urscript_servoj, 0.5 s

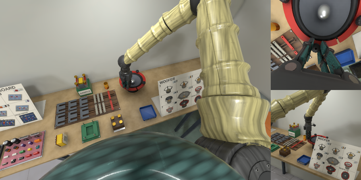R joints 115 26 33 106 -75 -42 -72, 704 -155 149, 0 0 -100, -72 -70 0, 23. Torso joints 785. Base. Head -19 52. Camera 123 -25 846, 58 -20 -79, -33 -94 0
servoj([2.0115, 0.4503, 0.5789, 1.8579, -1.3044, -0.7409, -1.2566])
rq_move(203)
set_torso([0.785])
set_base([0.000, 0.000, 0.0000])
set_head([-0.3342, 0.9076])

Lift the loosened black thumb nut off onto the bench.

servoj([2.1169, 0.4427, 0.5398, 1.9754, -1.2819, -0.7167, -0.9024])
rq_move(215)
set_base([0.000, 0.000, 0.0002])
